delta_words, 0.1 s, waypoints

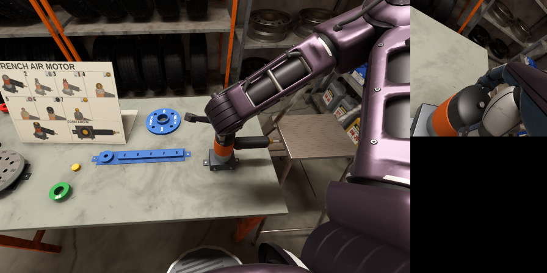R 58 411 330, -1 100 0, 36 0 93, 52, tips 11 7 105, 21 71 105, 6 72 105, -8 36 47, -18 35 43. Base. Camera 582, 0 79 61, 100 0 0

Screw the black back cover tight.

R up 3 near 1 cw 1 close 15t507512499i498493500m499492499r500500500l501499501 B500500500
